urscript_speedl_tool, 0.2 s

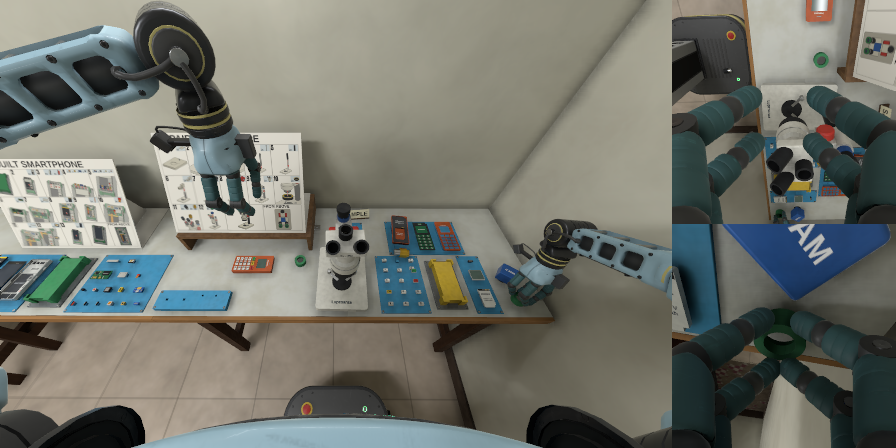R 535 624 252, -3 96 -29, 98 8 18, 9, tips 21 -13 130, 19 12 130, -19 4 130, -19 -10 129. L -168 282 292, 0 100 0, 4 0 100, 28, tips 19 22 131, 19 -22 131, -19 -22 131, -19 22 131. Base. Head 0 50. Camera 1461, 0 77 64, 100 0 0

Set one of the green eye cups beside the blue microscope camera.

speedl(in_tool([0.014, -0.003, 0.029, 0.05, 0.05, 0.03]), a=5) # right
rq_move(255) # right
set_thumb([0.000, 0.000, 0.000]) # right
set_index([0.000, 0.000, 0.000]) # right
set_middle([0.000, 0.000, 0.000]) # right
set_ring([0.000, 0.000, 0.000]) # right
speedl(in_tool([0.000, 0.000, 0.000, 0.00, 0.00, 0.00]), a=5) # left
rq_move(191) # left
set_thumb([0.000, 0.000, 0.000]) # left
set_index([0.000, 0.000, 0.000]) # left
set_middle([0.000, 0.000, 0.000]) # left
set_ring([0.000, 0.000, 0.000]) # left
set_base([0.000, 0.000, 0.00])
set_head([0.00, 0.00])
